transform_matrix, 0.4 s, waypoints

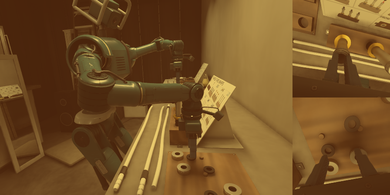R 443 -315 64, 0 1 -100, 1 -100 -1, 54. L 406 146 236, 0 -1 -100, 0 -100 1, 14. Base. Camera 394 -874 388, -18 96 -23, 98 16 -7
right matrix: 1.000 0.010 0.005 0.443 0.010 -1.000 0.012 -0.315 0.005 -0.012 -1.000 0.064; gripper: 0.054
left matrix: 1.000 0.002 0.004 0.406 0.002 -1.000 -0.006 0.146 0.004 0.006 -1.000 0.236; gripper: 0.014
base: 0.000 0.000 0.000

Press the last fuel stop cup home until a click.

right matrix: 1.000 0.010 0.004 0.443 0.010 -1.000 0.011 -0.314 0.004 -0.011 -1.000 0.063
left matrix: 1.000 0.003 0.000 0.407 0.003 -1.000 0.005 0.140 0.000 -0.005 -1.000 0.232; gripper: 0.013
